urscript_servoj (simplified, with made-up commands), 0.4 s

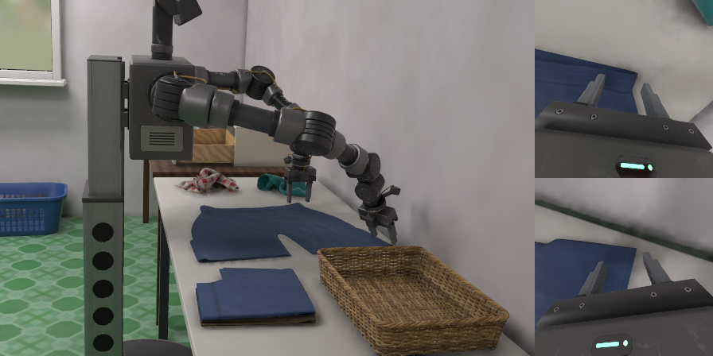R joints 82 19 -118 56 -31 3 -76, 740 -184 38, 42 26 -87, 53 -85 0, 64. L joints 92 22 -127 80 -54 8 67, 579 246 35, 0 0 -100, 99 13 0, 64. Torso joints 732. Base. Camera -51 -1882 666, 22 94 -24, 97 -22 6
right: servoj([1.4335, 0.3233, -2.0533, 0.9799, -0.5404, 0.0587, -1.3345])
right: rq_move(107)
left: servoj([1.6009, 0.3855, -2.2128, 1.3884, -0.9488, 0.1322, 1.1696])
left: rq_move(107)
set_torso([0.732])
set_base([0.000, 0.000, 0.0000])

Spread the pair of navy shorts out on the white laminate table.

right: servoj([1.3895, 0.2908, -2.0633, 0.8987, -0.5100, 0.0890, -1.3615])
left: servoj([1.5544, 0.3670, -2.2127, 1.3375, -0.9353, 0.1165, 1.1397])
set_base([0.000, 0.000, 0.0001])
